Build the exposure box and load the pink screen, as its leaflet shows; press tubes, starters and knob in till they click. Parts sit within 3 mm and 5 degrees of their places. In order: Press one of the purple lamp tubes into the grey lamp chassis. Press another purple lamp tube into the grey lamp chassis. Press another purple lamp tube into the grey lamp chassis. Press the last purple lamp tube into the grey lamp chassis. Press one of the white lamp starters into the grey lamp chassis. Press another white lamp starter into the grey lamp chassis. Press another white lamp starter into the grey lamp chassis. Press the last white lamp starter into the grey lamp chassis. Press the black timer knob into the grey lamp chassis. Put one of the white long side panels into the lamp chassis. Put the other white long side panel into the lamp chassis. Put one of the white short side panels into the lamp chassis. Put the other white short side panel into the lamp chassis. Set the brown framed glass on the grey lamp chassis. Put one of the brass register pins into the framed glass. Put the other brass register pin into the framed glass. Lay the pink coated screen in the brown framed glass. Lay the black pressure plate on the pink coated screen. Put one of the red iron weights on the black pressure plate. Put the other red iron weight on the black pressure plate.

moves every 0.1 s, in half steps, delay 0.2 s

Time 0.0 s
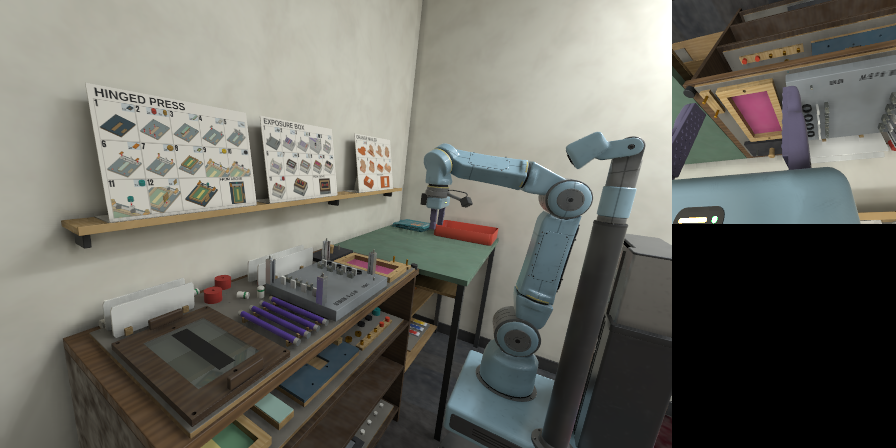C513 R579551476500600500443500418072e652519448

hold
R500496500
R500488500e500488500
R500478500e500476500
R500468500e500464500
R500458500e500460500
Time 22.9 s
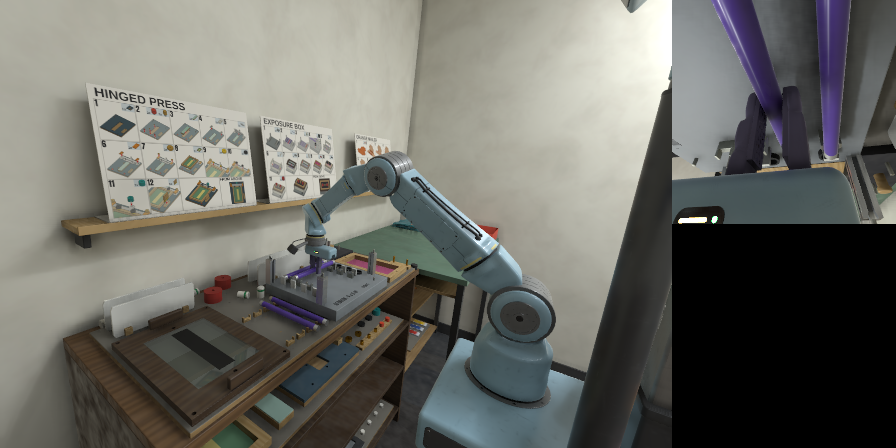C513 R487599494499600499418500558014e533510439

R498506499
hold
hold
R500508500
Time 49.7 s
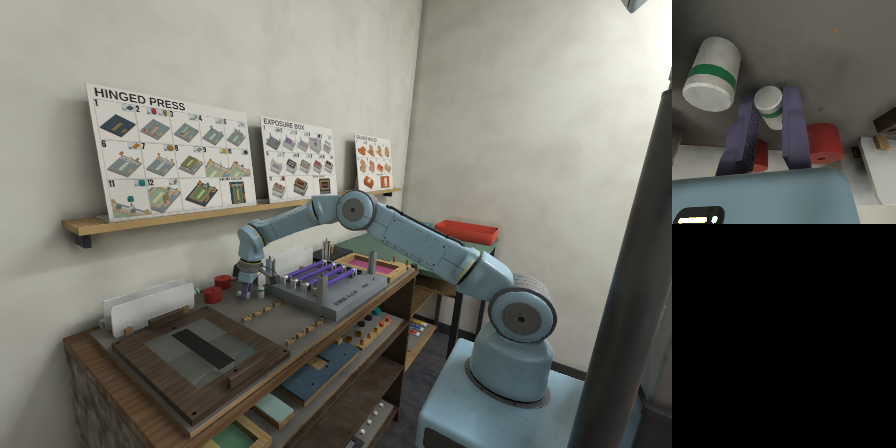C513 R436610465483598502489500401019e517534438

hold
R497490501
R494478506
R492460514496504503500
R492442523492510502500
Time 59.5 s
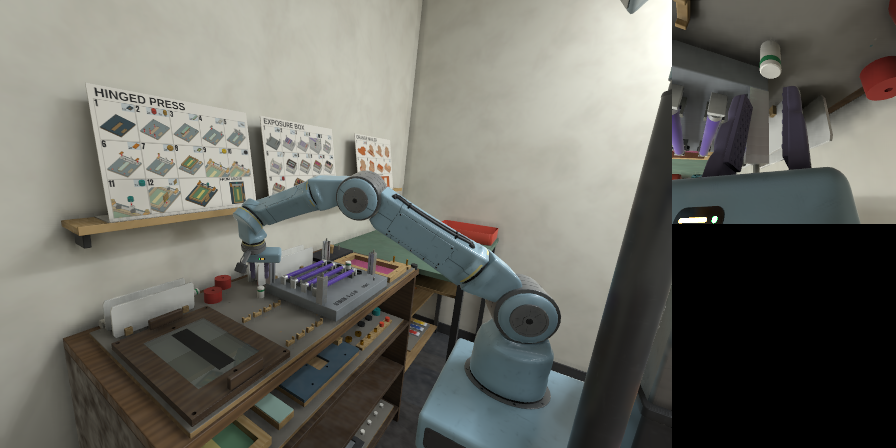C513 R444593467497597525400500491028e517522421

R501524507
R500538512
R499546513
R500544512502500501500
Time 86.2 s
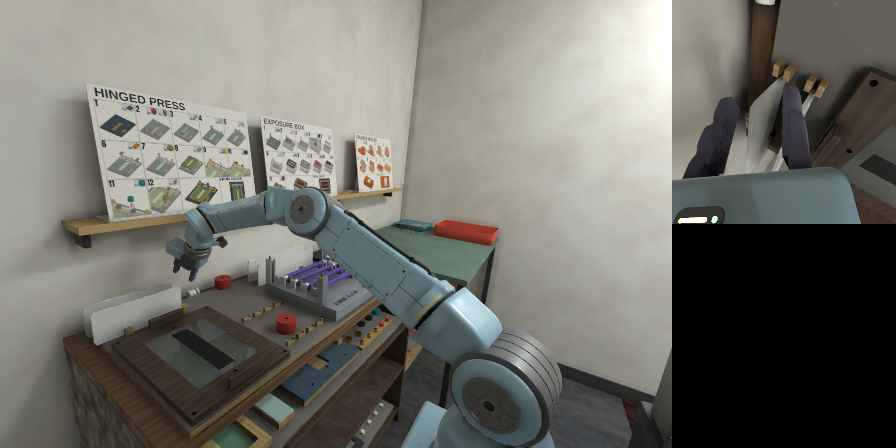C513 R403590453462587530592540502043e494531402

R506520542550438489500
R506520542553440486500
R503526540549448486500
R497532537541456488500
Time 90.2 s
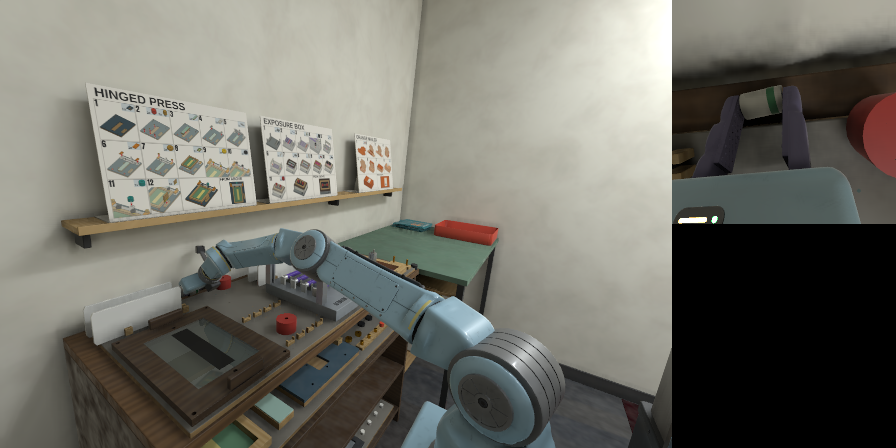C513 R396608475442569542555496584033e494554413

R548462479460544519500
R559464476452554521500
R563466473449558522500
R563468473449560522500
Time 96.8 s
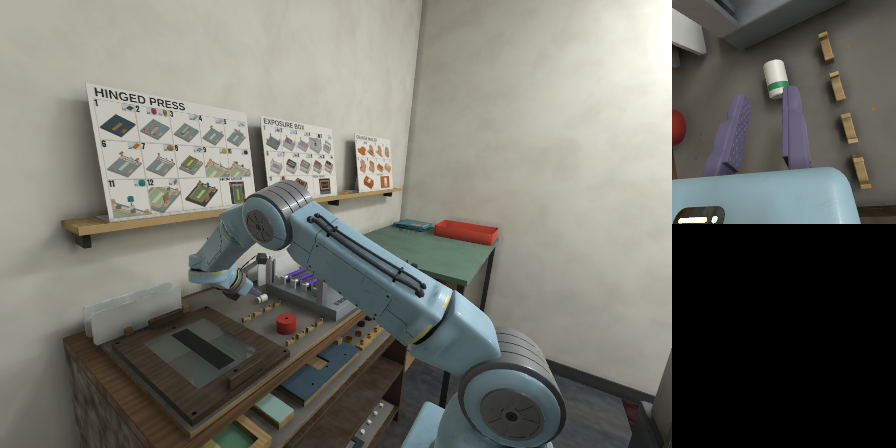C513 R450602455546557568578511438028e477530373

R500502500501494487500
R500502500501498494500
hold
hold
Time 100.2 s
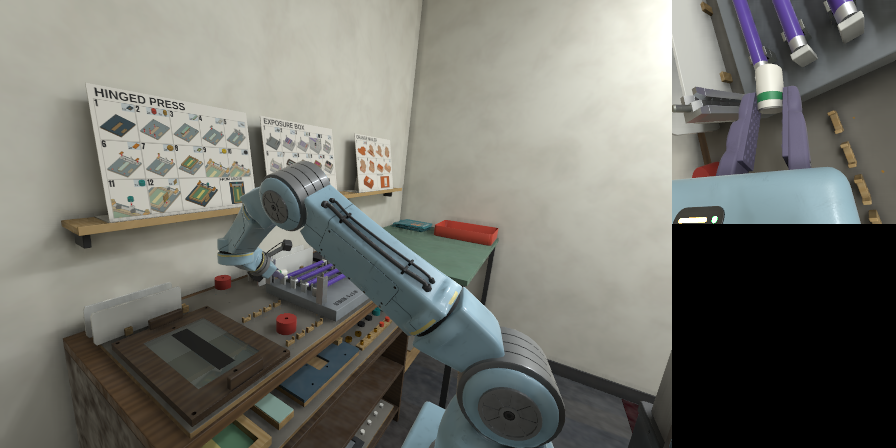C513 R468589468542561567555542427019e488515378

R549494568517544564500
R549496568515544563500
R549496568512546561500
R546498569509548562500
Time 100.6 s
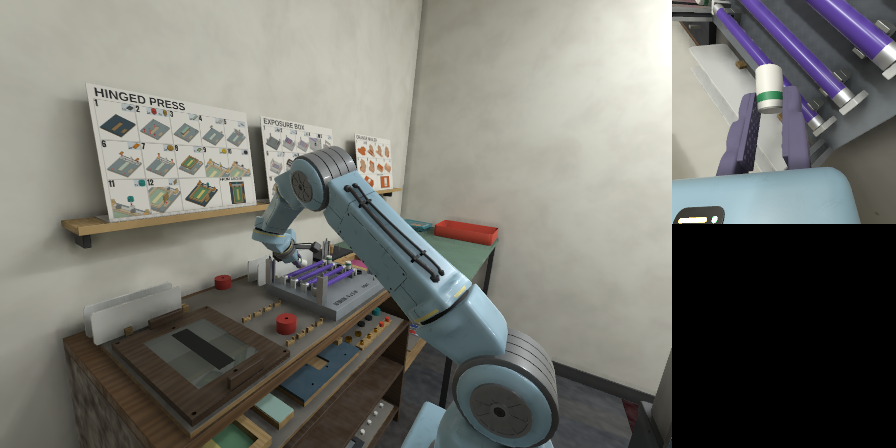C513 R480586483531572563502565424019e498511388

R548496570509550562500
R548496570507550561500
R546496569504550559500
R547498567500552557500
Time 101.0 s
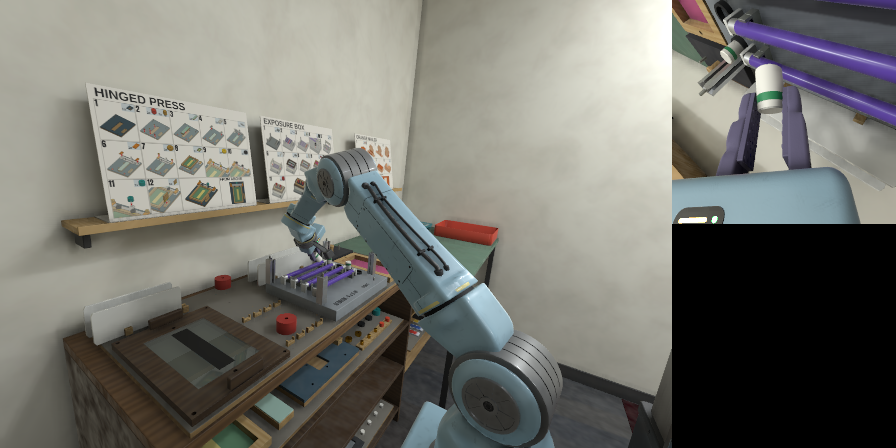C513 R491585500516580557439554442019e509511401

R549498568497554558500
R547500567497552555500
R542512560496548548500
R536524550495542541500
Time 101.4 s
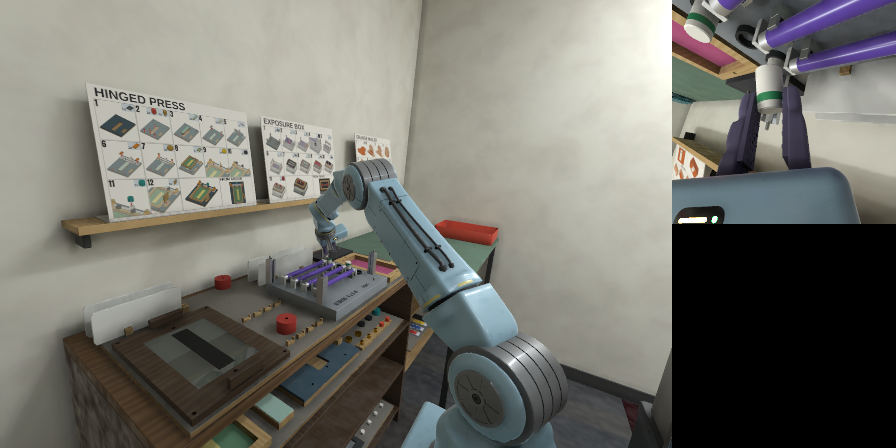C513 R501585515502586552405518474019e522516414

R526528531497526526500
R515524515498512515500
R504516505501506507500
R503510502
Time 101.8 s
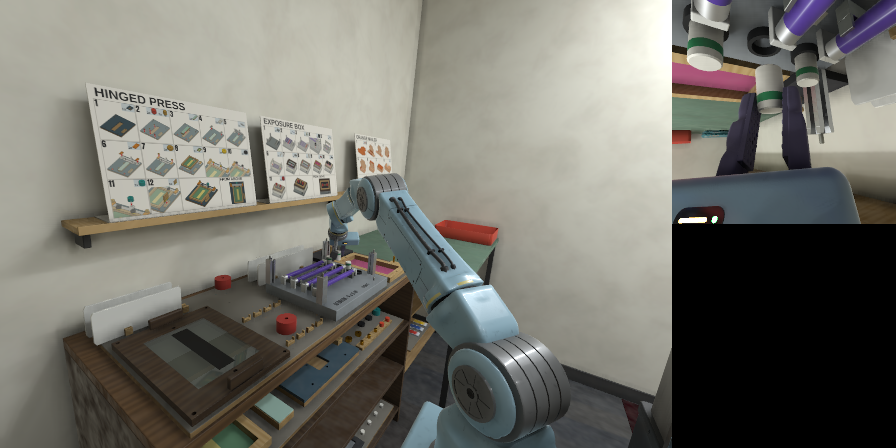C513 R506590521496587549400501490019e528523421

hold
hold
hold
R500504500
R500510500
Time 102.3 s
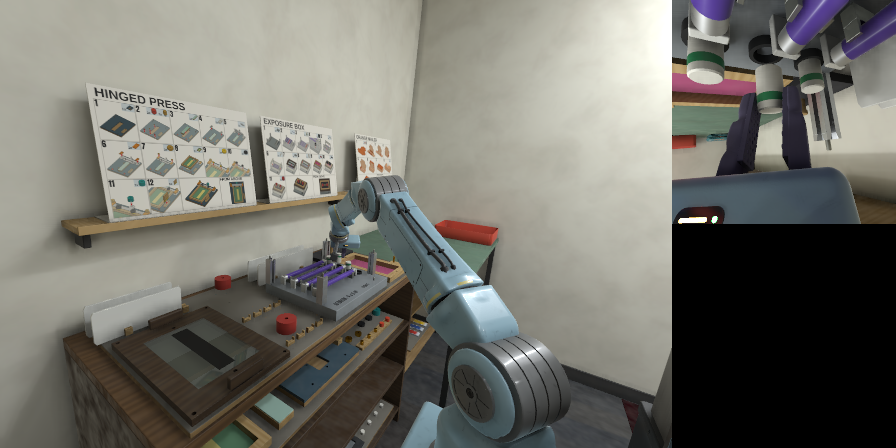C513 R506592521496587550400500491019e528523421

R500516500
R500518500
R500516500
R500510500
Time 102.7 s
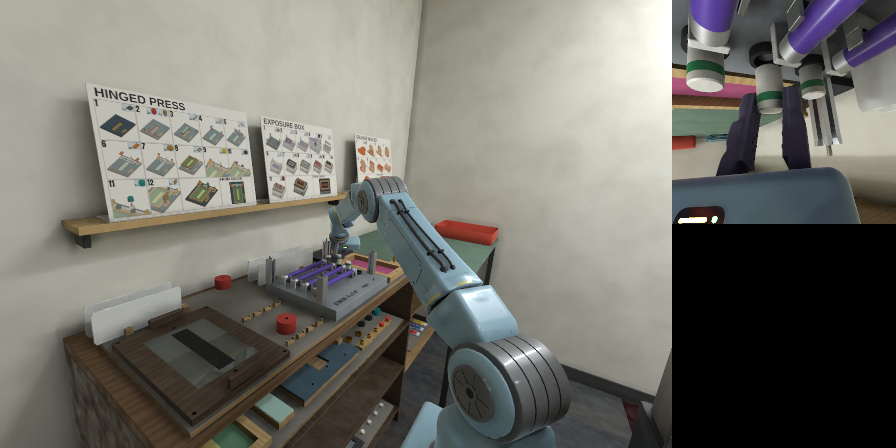C513 R506595521496587550400500491019e528524422

hold
hold
hold
R500510500
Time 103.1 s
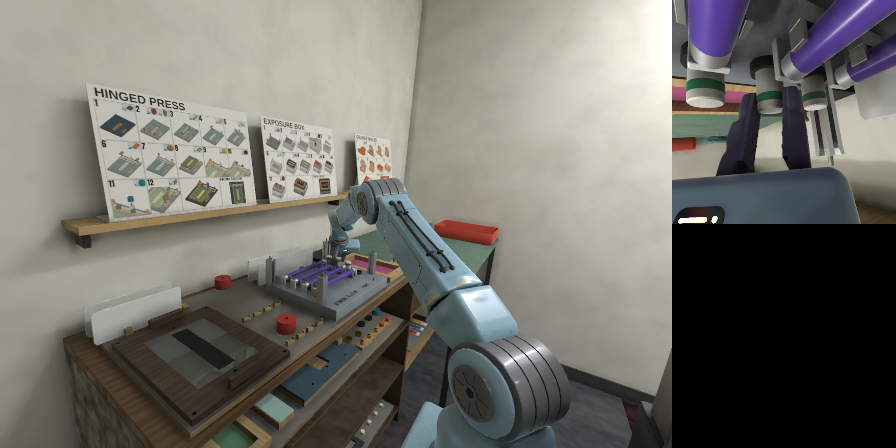C513 R506596521496587550400500491019e528525422

R500518500
R500518500
R500520500497500501500
R500522500
R500520500
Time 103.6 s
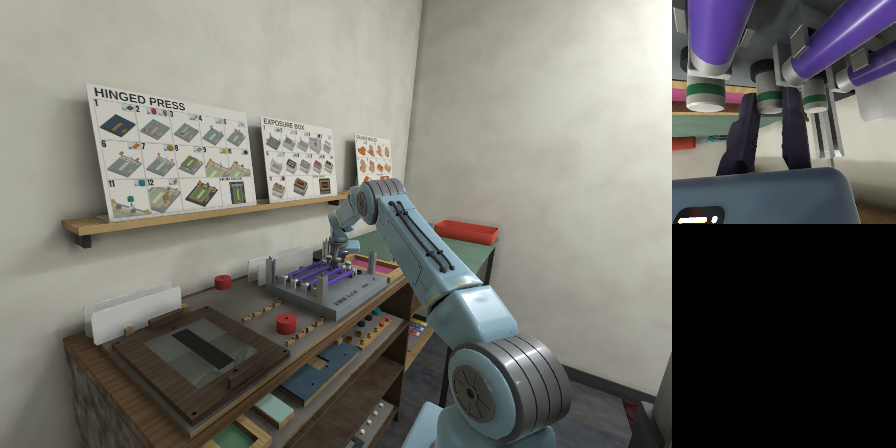C513 R506596521496586551400500491019e528525422

R500512500
R500504500
R500500500
R500498500
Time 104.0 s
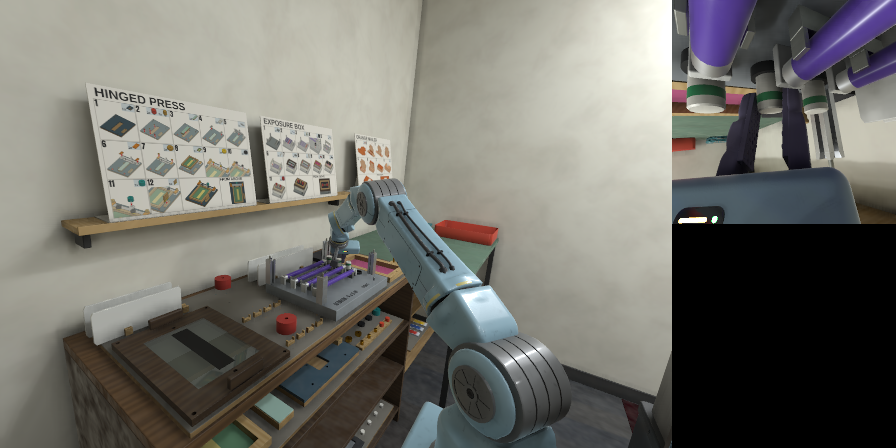C513 R506597521496587550400500491019e528525422

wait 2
R500498500500500500510
R500498500500500500508
R500500500
hold
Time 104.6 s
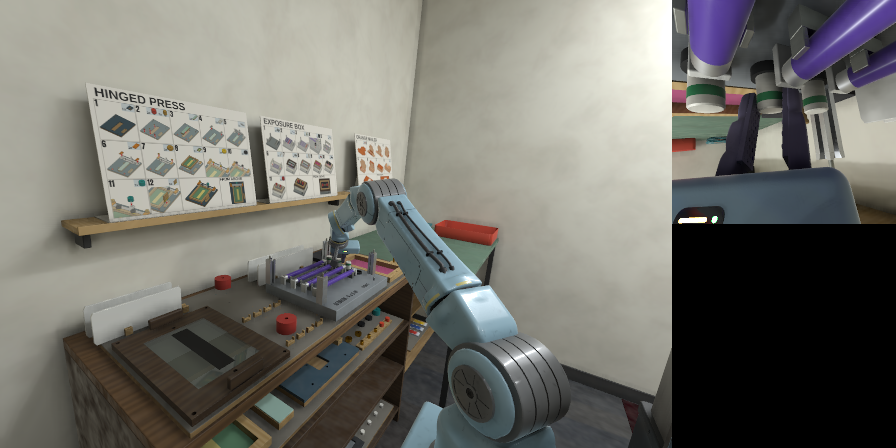C513 R506596521496587550400500491028e528525422

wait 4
R498496499
R496488495
R487476486500496500500
R475466475499492497500
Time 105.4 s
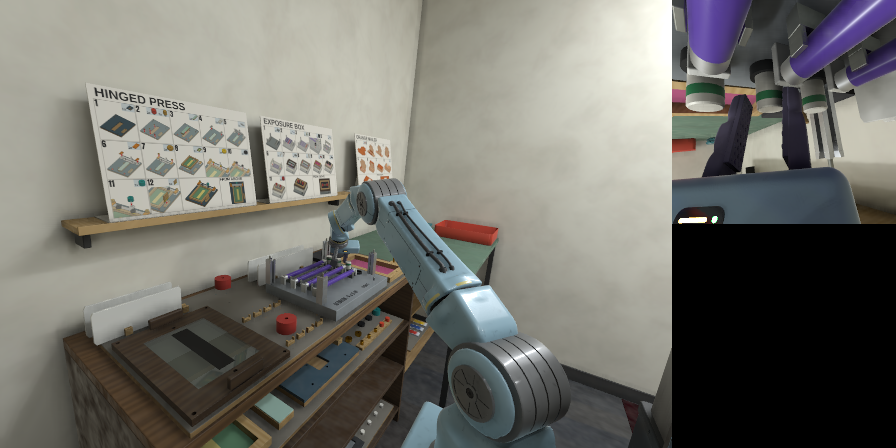C513 R506595521496587550400500491028e528524422

R458466456499482493500
R441472437500470488500
R428480423501462487500
R421486415499456486500
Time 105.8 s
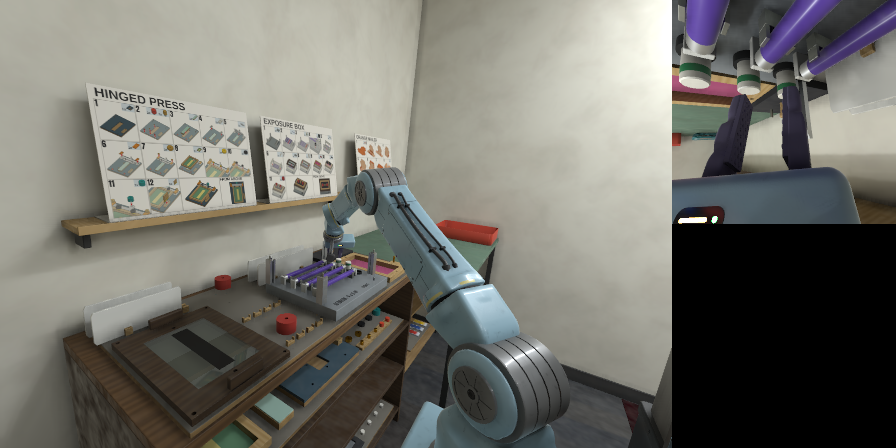C513 R497589512493587549403505478028e525516415

R421488412500454484500
R419488411502454485500
R420488414502456488500
R420488414503456486500
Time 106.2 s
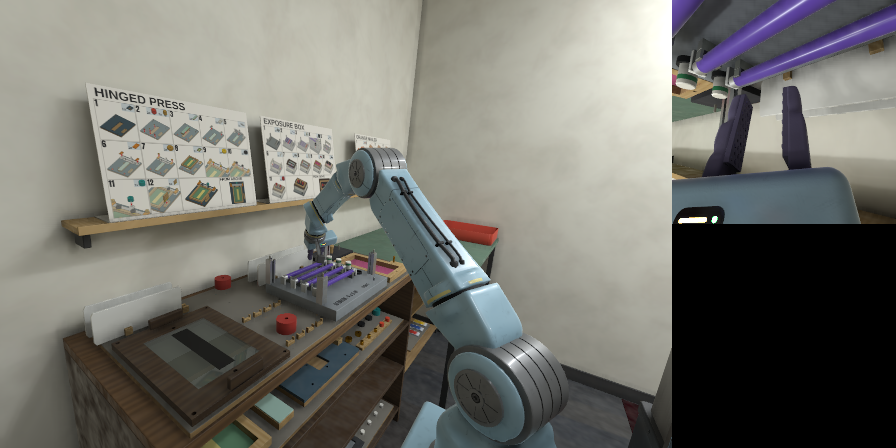C513 R480586492487588546417516446028e521506404

R423490412503456486500
R424494407503454486500
R427498409505454487500
R424502410507456488500
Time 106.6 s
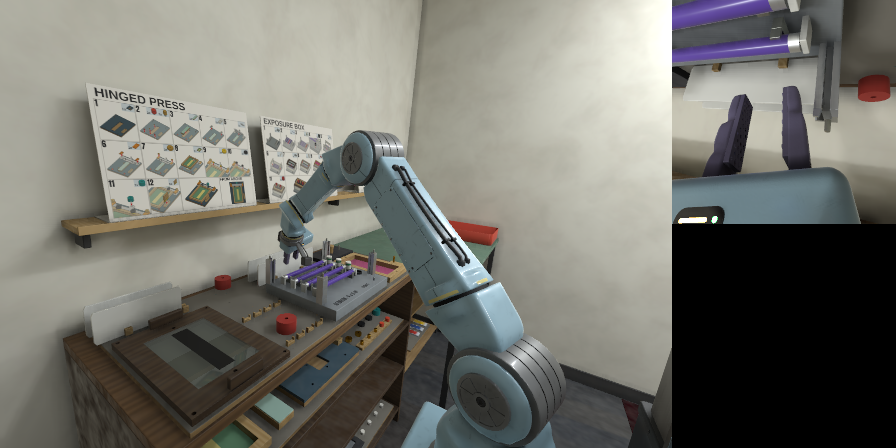C513 R463584472481588543442525422028e517500394

R418506413507456488500e479494472
R414506420507456488500e475502479
R413508426508456490500e466508479
R408510423508456490500e460512478
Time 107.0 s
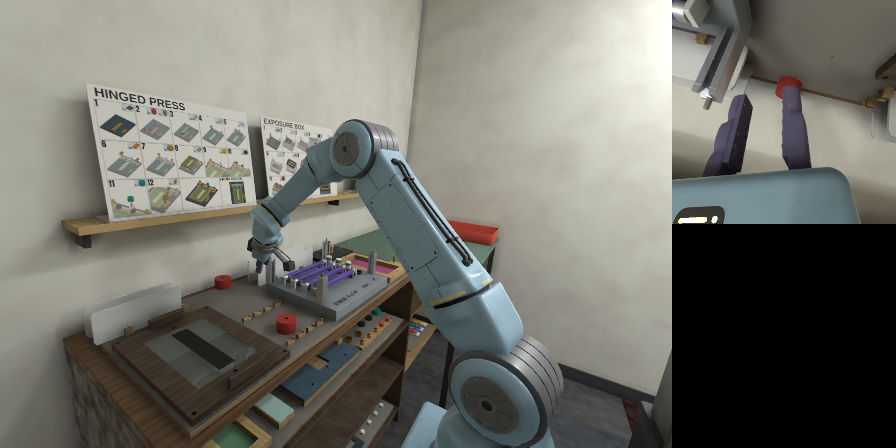C513 R446585453475588541474534410028e512499387

R408510426509456489500e459518479
R408510426510456490500e458522481
R407510425512456491500
R407510428512458491500
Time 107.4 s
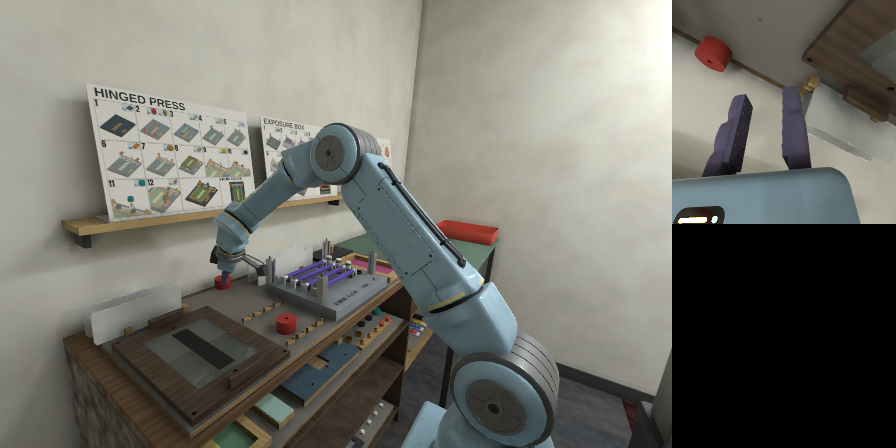C513 R425587436469587537509542410028e503503382

R407510425512458491500
R407510425514458492500
R407510425514456492500
R408508426513458493500
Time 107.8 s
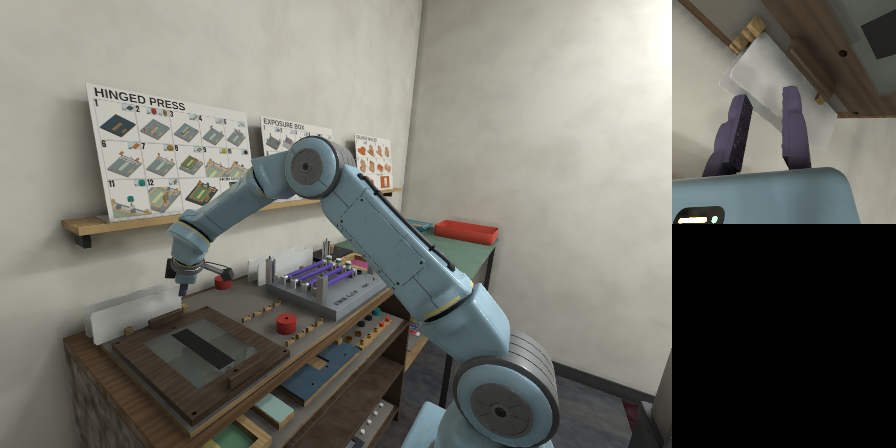C513 R405589420463586535540548422028e492510377

R413508431513460493500
R420508435513462493500
R443506454509474496500
R465502472505484498500
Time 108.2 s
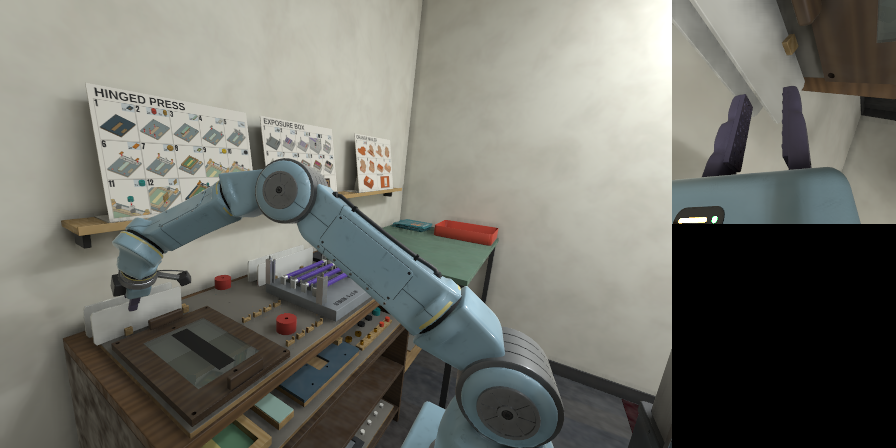C513 R386591404458585531564552444028e482520372

R483502486503492499500
R492502493502496501500
hold
R500498500500500500500
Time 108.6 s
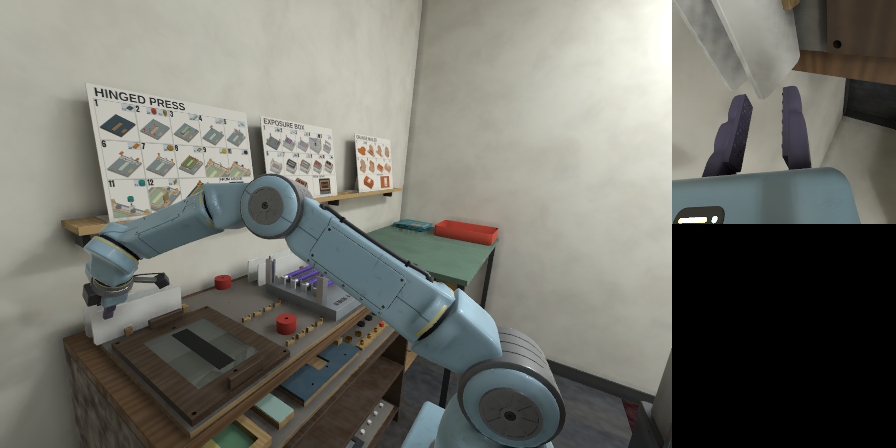C513 R381591400457585530569553451028e479523371

hold
hold
R486502497
R472506493
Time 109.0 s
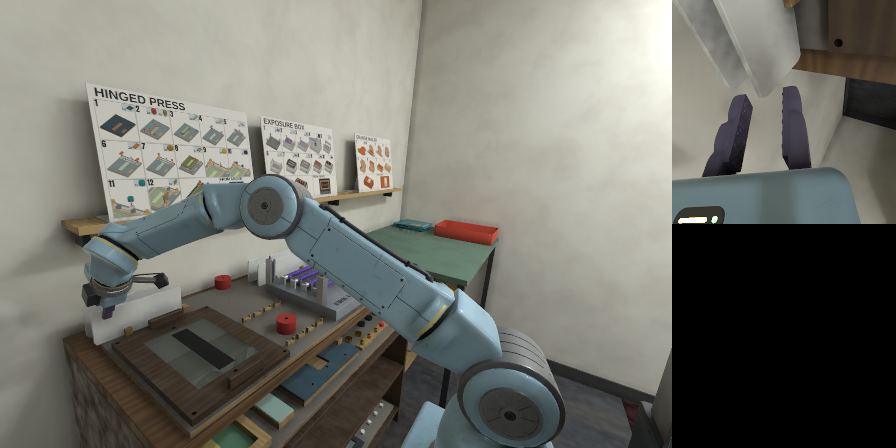C513 R381591400457585530569553451028e479523370

R457514490
R452518492
R459528500
R471534507
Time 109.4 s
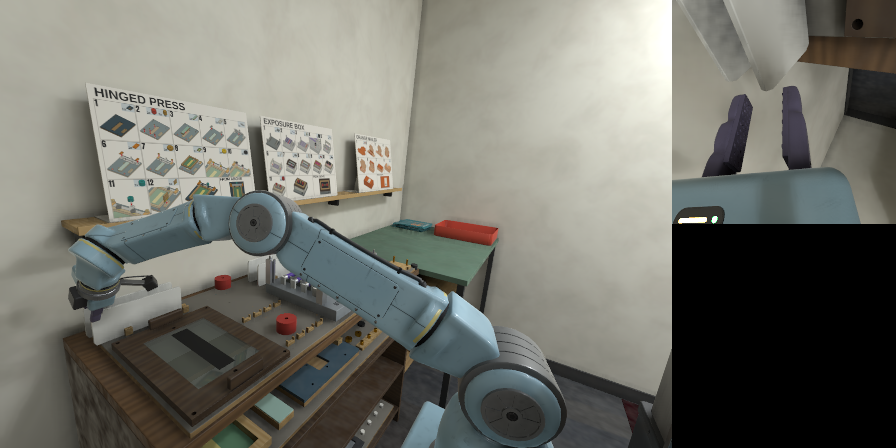C513 R373594398457585530569553451028e473534368

R477536512
R482536513
R488526509
R493514505
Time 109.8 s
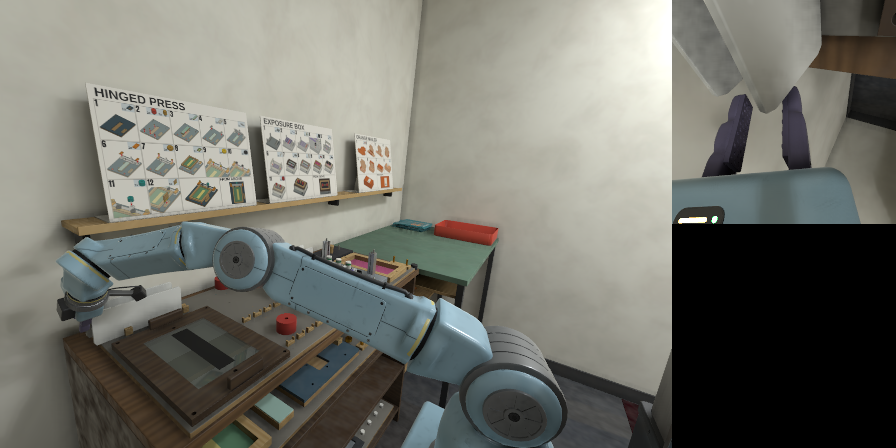C513 R367601400457585530569553451028e468547368

hold
hold
hold
hold
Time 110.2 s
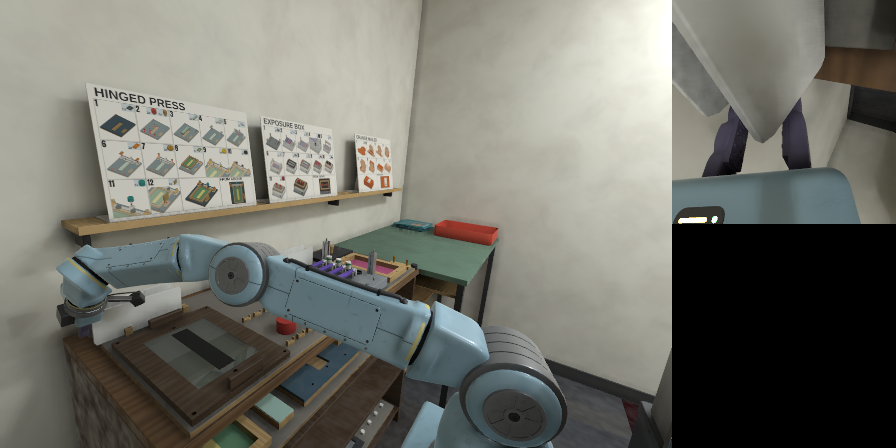C513 R366603401457585530569553451028e467550368

hold
R501500503
R503500506
R505500507
R507498508
R507500508
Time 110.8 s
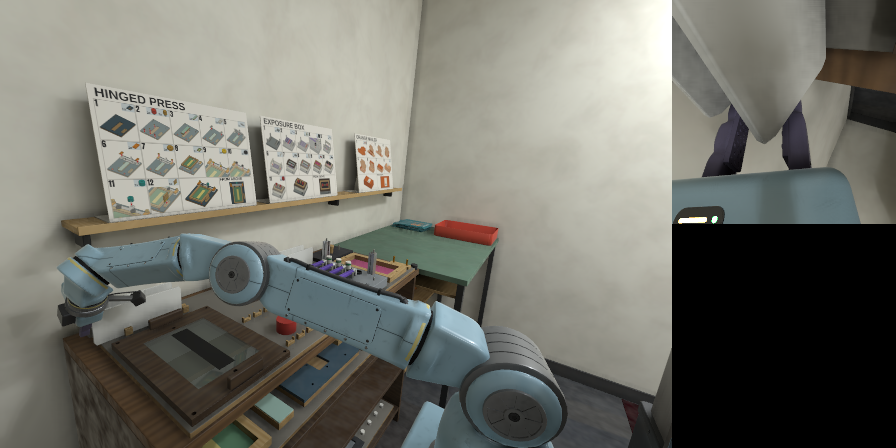C513 R366603401457585530569553451028e467550369

R508502511
R507502508
R505500507
hold
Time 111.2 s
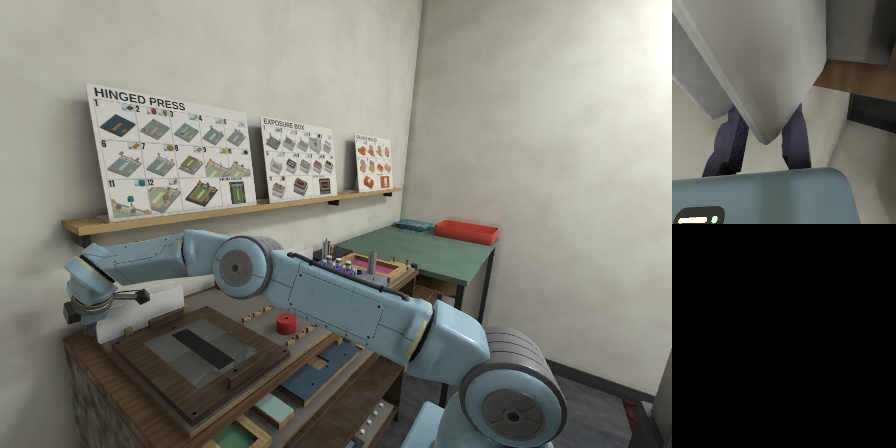C513 R368603403457585530569553451028e469547370

hold
hold
R505500507
R512500516
R519500527
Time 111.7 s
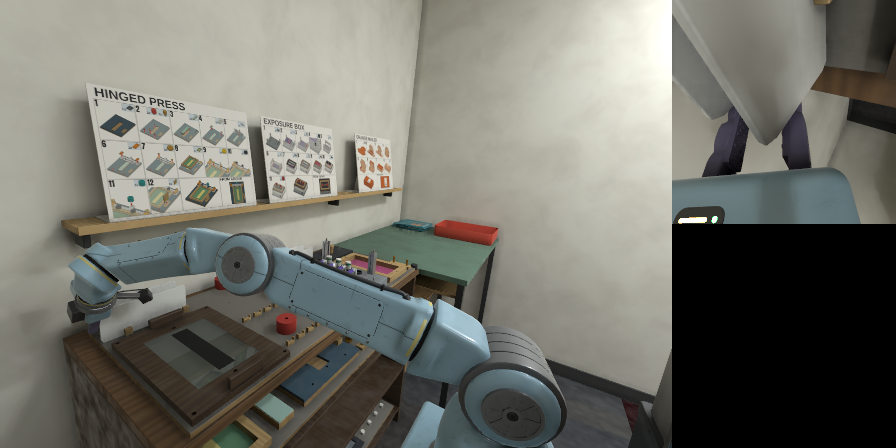C513 R368603404457585530569553451028e469547371

R524500531
R526500535
R525500537
R525500537
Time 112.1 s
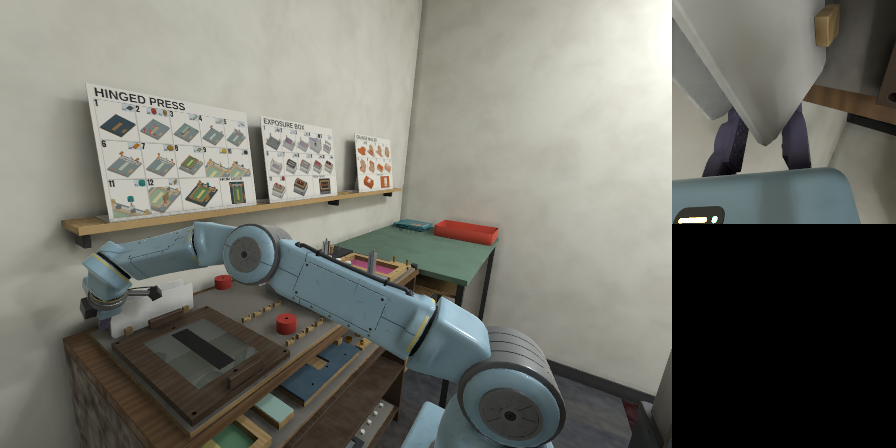C513 R373603410457585530569553451028e472542376

R527500538
R528500536
R528500536
R525500537
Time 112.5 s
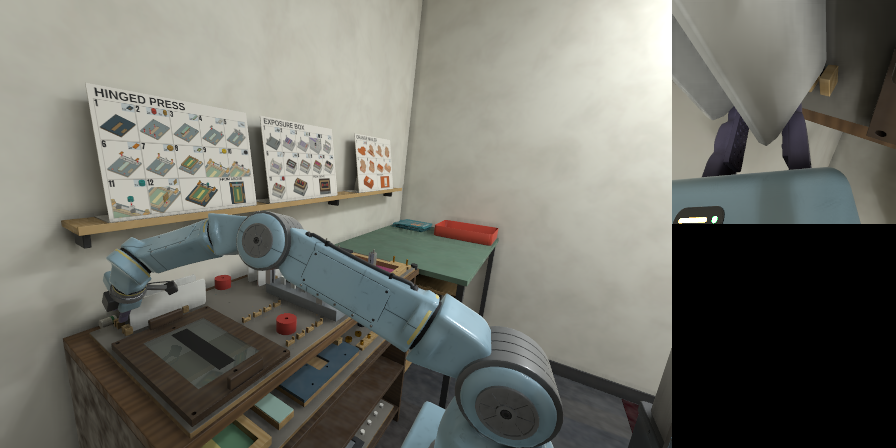C513 R378603418457585530569553451028e476538381

R525500537
R521502528
R514500519
hold
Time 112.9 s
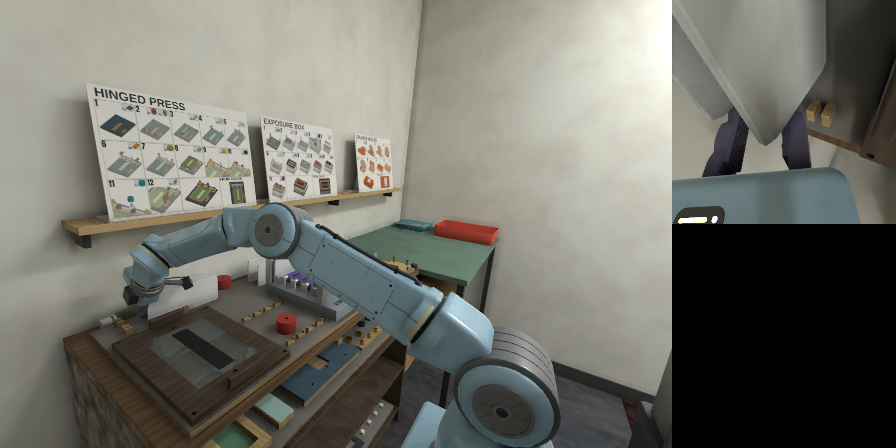C513 R384603426457585530569553451028e480536386

hold
hold
R501496498
R503490495
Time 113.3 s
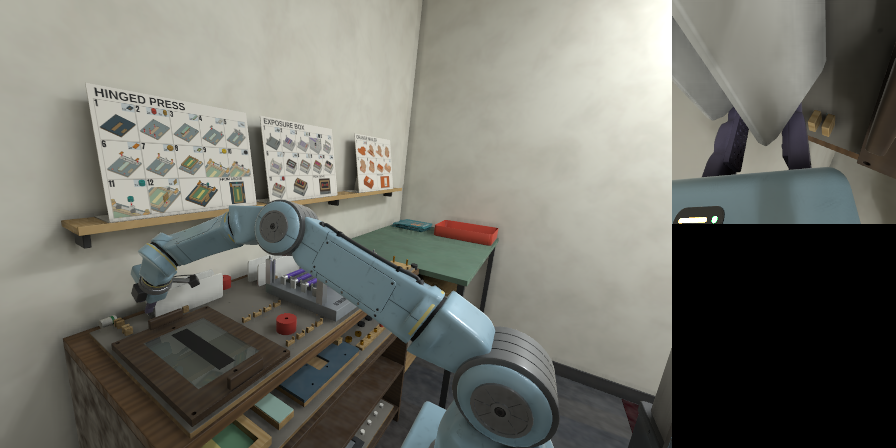C513 R385603428457585530569553451028e480536387

R510478490
R519466483
R531456476
R539456471
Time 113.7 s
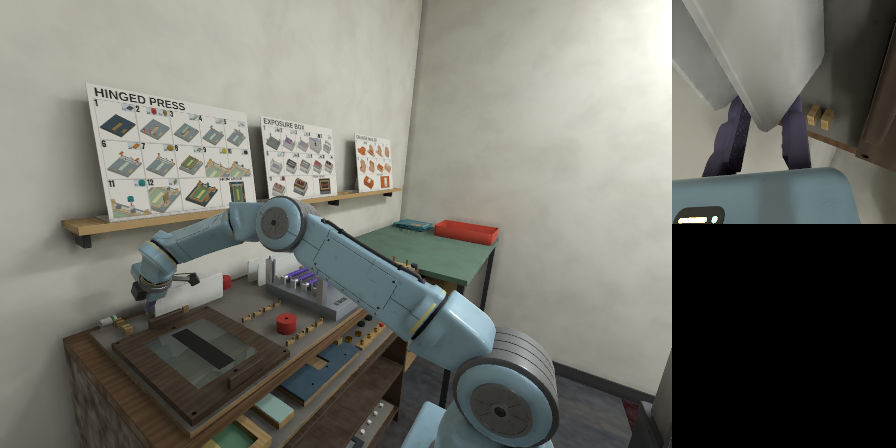C513 R387600426457585530569553451028e483530386

R534466476
R527480481
R516492488
R507496495
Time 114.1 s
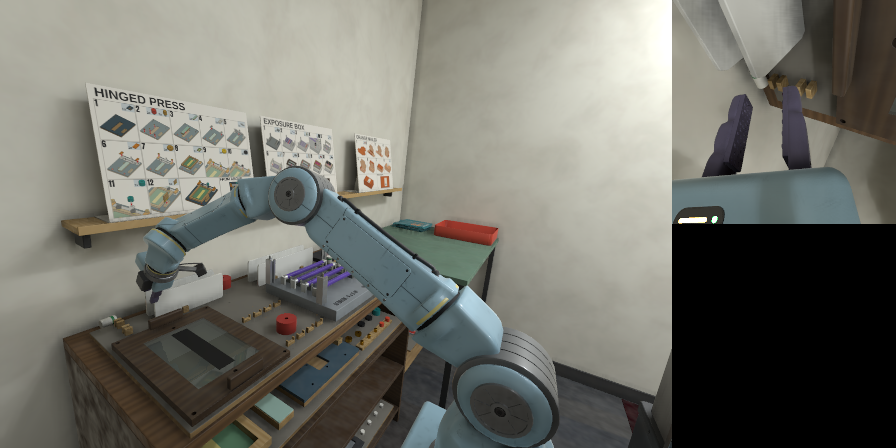C513 R394591421456585531569553451028e489518383

R501500498
hold
hold
B500504500
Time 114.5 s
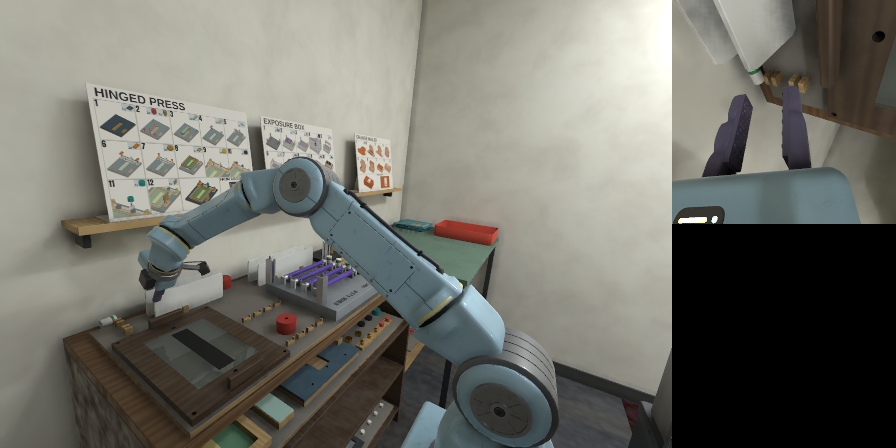C513 R396591420457585530569553451028e489516382

B501516500
B501531500
B500541500
B500542500
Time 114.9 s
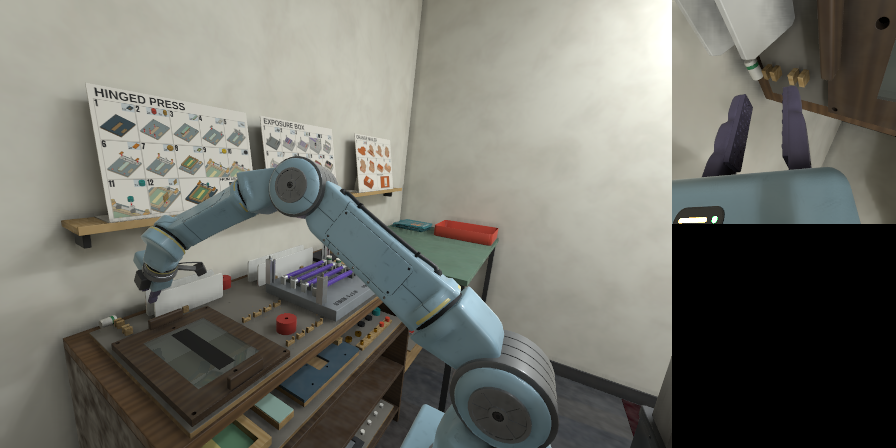C513 R390591412457585530569553451028e485516377

B500534500
B500518500
hold
hold
